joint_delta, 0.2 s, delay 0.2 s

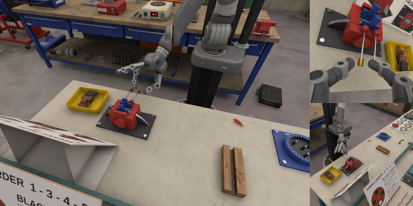R joints -18 13 -54 142 128 27 -93, 517 -260 109, 67 -28 -68, 9 -89 45, 27, tips 0 -26 175, 30 125 157, 0 24 178, -30 122 159. Torso joints 733. Base. Camera 1037 27 610, -64 -27 -72, -38 92 0

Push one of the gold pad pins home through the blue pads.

R514539510493498535501499t500500500i500500500m500500500r500503497
